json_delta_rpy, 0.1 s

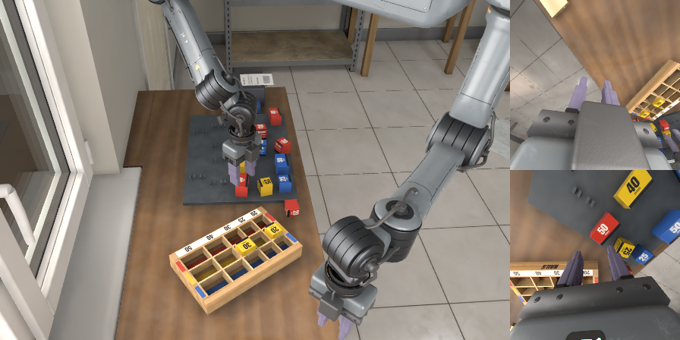R 184 -230 102, 0 0 -100, -100 8 0, 45. L 460 213 204, 0 0 -100, 0 -100 0, 30. Base. Camera 895 374 946, -59 -46 -66, -63 78 1

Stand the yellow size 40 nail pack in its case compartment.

{"right": {"position": {"x": -15.0, "y": -13.8, "z": 0.1}, "rotation": {"roll": 0.1, "pitch": 0.2, "yaw": -8.3}}}
